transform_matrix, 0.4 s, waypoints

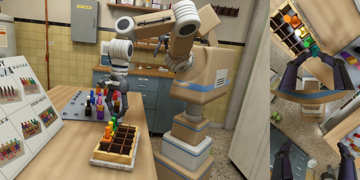R 279 50 1140, 0 0 -100, 0 100 0, 126, tips 0 -74 146, 0 74 147. L 27 662 952, -1 1 -100, 100 8 -1, 10, tips 0 13 145, 0 -13 146. Base. Camera -418 1071 1223, 64 -72 -27, -73 -68 10
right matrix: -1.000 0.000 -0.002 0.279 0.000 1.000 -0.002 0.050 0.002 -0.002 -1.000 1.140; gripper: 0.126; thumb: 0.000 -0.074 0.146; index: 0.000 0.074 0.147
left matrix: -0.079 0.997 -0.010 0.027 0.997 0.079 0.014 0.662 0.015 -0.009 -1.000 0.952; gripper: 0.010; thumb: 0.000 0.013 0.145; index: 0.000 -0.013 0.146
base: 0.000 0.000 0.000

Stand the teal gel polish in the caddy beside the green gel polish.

right matrix: -1.000 -0.001 -0.001 0.279 -0.001 1.000 -0.002 0.051 0.001 -0.002 -1.000 1.140
left matrix: -0.080 0.997 -0.010 0.026 0.997 0.080 0.015 0.661 0.016 -0.009 -1.000 0.954; gripper: 0.011; thumb: 0.000 0.015 0.145; index: 0.000 -0.016 0.146
